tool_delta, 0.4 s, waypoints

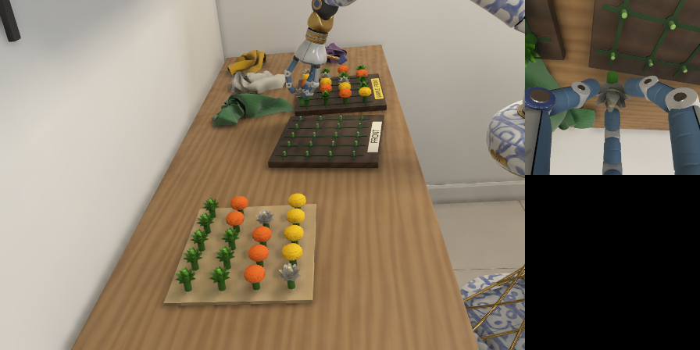R 51 550 1594, -34 94 1, -49 -16 -86, 30, tips 0 -23 146, 20 11 146, -20 12 146. Base. Camera 663, -5 45 89, 99 11 0

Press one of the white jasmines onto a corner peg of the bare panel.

R500497502500500500485t500508497i492494496m510494495 B500500500
